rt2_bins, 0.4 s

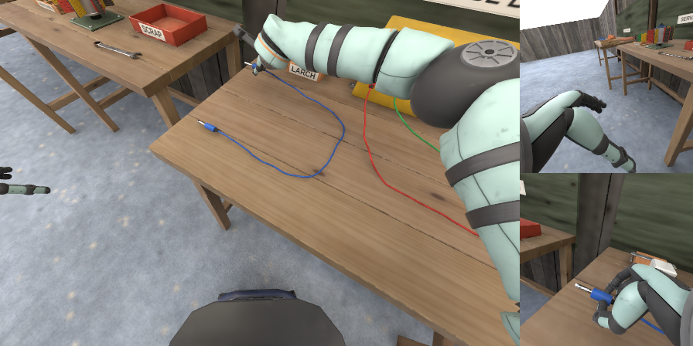R 793 -17 49, 34 44 -83, 83 -55 5, 3, tips 14 27 90, 15 48 92, 6 37 54. L 427 431 51, 54 -21 -81, -39 -92 -3, 81, tips 13 10 103, 18 -89 104, 3 -89 105. Base. Camera 249 -1 357, 52 -3 -85, -3 -100 1

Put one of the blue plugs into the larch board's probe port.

0 126 120 130 131 134 116 255 128 128 128 128 128 128 128 128 128 128 128 128 128 128 128 0 128 128 128 128 128 128 128 128 128 128 128 128
